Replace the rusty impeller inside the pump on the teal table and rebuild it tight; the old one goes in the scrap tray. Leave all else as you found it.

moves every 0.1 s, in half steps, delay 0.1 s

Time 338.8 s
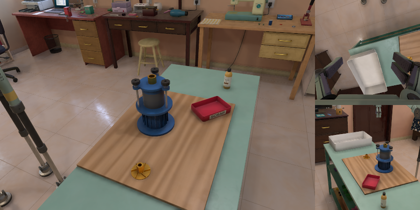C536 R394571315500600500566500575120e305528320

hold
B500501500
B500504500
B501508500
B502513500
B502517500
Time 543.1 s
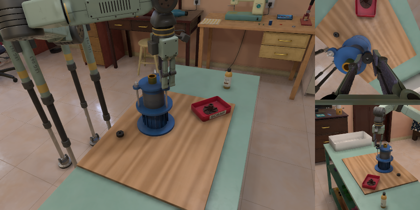C536 R503587404500600500524500403027e414531387

R502500500498618500500
R502500500498618500500e500498500
R502500498498618500500
R502500498498618500500e502506498
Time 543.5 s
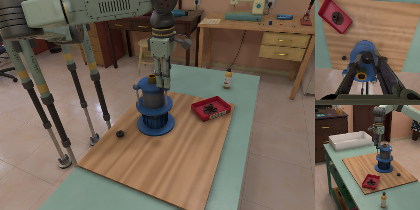C536 R503587404500600501452501412027e414531387

R502500498498616500500e502506498
R502500498500618500500
R502500498500616500500e502498500
R502500498500618502500
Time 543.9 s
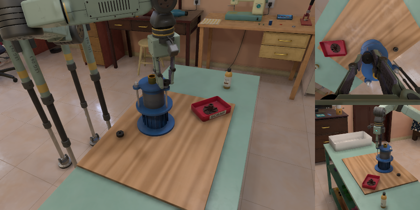C536 R503587404501600500401501489027e414530387

R502500498500616502500e502502500
R500500498500616500500e502504500
R500500498500612502500
R500500498500568502500
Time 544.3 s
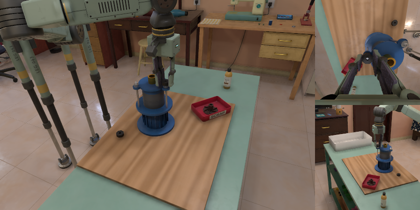C536 R503587404501600500424500565027e414529387

R500500498500526500500
hold
hold
R500500498500500502510
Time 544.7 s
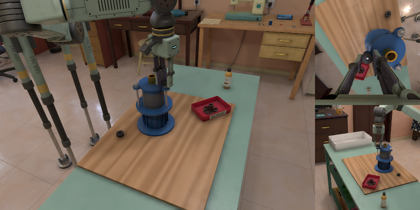C536 R503587404501600500432500574027e413528388

hold
hold
hold
R500500502500492500500
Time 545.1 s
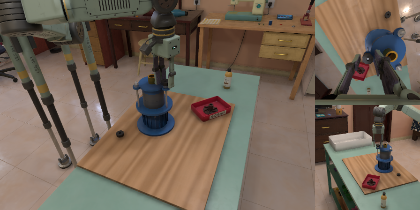C536 R503587404500600500432500574037e414528388

R500500502500456500500
R500500500500416500500e502532488
R500500500500396500500
R502500500500392500500
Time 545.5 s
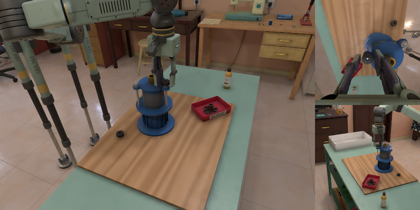C536 R503587404500600500406500533037e414533386

R500500500500390500500
R500500500500392500500
R500502500500390500500
R500500500500392500500
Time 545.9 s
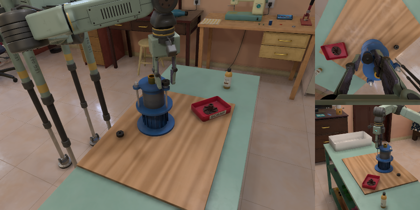C536 R503587404500600500410500456037e415539384

R500500500500392500500
R500500500500392500500e502508498
R500500500500390500500e500498500
R500500500500392500500
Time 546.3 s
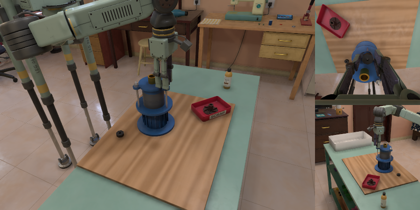C536 R503587404500600500468500405037e416541384

R500500500500392500500
R500502500500390500500e500494502
R500500500500392500500
R498498500500392500500
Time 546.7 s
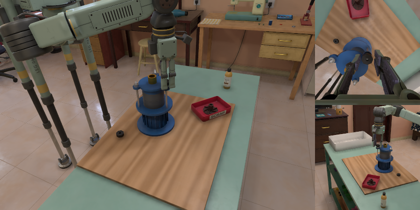C536 R503587404500600500543500410037e416541384

R500500500500390500500e500498500
R500502500500390500500e498488502
R500500500500392500500
R500500500500400500500
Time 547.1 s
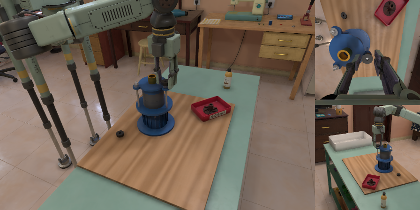C536 R503587404500600500594500467037e416542384

R500500500500434500500
hold
R500500500500496500500
R500500500500500500463
